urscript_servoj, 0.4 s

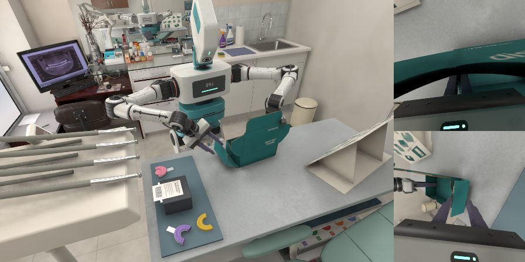R joints 107 60 -104 107 127 -59 41, 447 -130 113, 4 64 -77, -4 -76 -64, 48. L joints 100 39 -101 100 -84 84 -123, 467 173 25, 1 0 -100, -6 -100 0, 9. Torso joints 300. Base. Camera 1100 -512 742, -75 33 -58, 43 90 -4
servoj([1.8616, 1.0436, -1.8181, 1.8757, 2.2186, -1.0234, 0.7142]) # right
rq_move(159) # right
servoj([1.7411, 0.6865, -1.7649, 1.7526, -1.4599, 1.4594, -2.1526]) # left
rq_move(237) # left
set_torso([0.300])
set_base([0.000, 0.000, 0.0000])

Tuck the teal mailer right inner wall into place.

servoj([1.7766, 1.1003, -1.8259, 1.8686, 2.1923, -1.0065, 0.6224]) # right
rq_move(139) # right
servoj([1.7311, 0.6879, -1.7701, 1.7550, -1.4633, 1.4491, -2.1525]) # left
rq_move(244) # left
set_base([0.000, 0.000, 0.0001])
